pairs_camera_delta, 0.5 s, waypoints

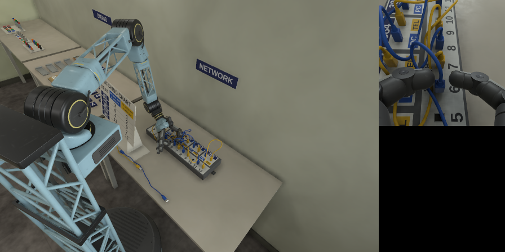R -88 104 1299, 53 85 -4, -72 43 -55, 17, tips 0 -21 158, 30 119 162, 0 19 160, -30 116 164. Base. Camera 1050, 6 -72 -69

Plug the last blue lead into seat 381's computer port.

position x=+0 y=+0 z=+0 rotation rx=+0.0 ry=+0.0 rz=-0.1 grip=+4 thumb thumb_x=+0 thumb_y=-3 thumb_z=+0 index index_x=+0 index_y=+6 index_z=-5 middle middle_x=+0 middle_y=+3 middle_z=+1 ring ring_x=+0 ring_y=+8 ring_z=-6 | base forward=+0 left=+0 turn_left=+0.0
